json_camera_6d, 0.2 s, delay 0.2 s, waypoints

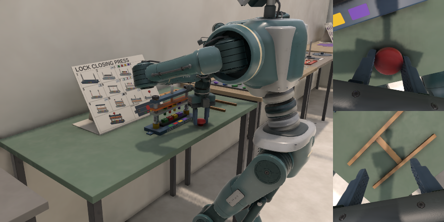R 230 -211 1582, -16 95 27, -35 -31 89, 70. L 150 45 1339, 0 94 33, 94 -11 33, 41. Base. Camera 502, 0 -94 -33
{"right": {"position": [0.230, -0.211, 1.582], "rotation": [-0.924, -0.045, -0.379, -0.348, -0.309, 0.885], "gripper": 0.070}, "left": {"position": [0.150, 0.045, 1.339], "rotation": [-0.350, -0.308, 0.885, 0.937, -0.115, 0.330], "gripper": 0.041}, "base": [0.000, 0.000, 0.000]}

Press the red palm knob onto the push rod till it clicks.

{"right": {"position": [0.230, -0.211, 1.582], "rotation": [-0.924, -0.045, -0.379, -0.348, -0.309, 0.885], "gripper": 0.070}, "left": {"position": [0.147, 0.029, 1.334], "rotation": [-0.349, -0.308, 0.885, 0.937, -0.115, 0.330], "gripper": 0.032}, "base": [0.000, 0.000, 0.000]}
